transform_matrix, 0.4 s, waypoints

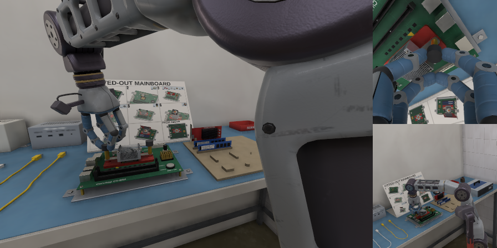R 733 233 81, 17 -14 -98, 64 77 0, 15, tips 18 -16 146, 18 16 146, -18 6 143, -18 -4 142. Base. Head -19 12. Camera 305 160 214, 92 -32 -22, -32 -95 0
matrix: -0.749 0.642 0.165 0.733 0.627 0.767 -0.139 0.233 -0.216 -0.001 -0.976 0.081; gripper: 0.015; thumb: 0.018 -0.016 0.146; index: 0.018 0.016 0.146; middle: -0.018 0.006 0.143; ring: -0.018 -0.004 0.142
base: 0.000 0.000 0.000
head: -0.329 0.217

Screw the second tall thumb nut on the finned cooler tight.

matrix: 0.131 0.991 -0.021 0.718 0.968 -0.133 -0.214 0.227 -0.215 0.008 -0.977 0.082; gripper: 0.000; thumb: 0.018 0.000 0.139; index: 0.018 -0.005 0.136; middle: -0.018 -0.005 0.137; ring: -0.018 0.007 0.136
head: -0.329 0.218
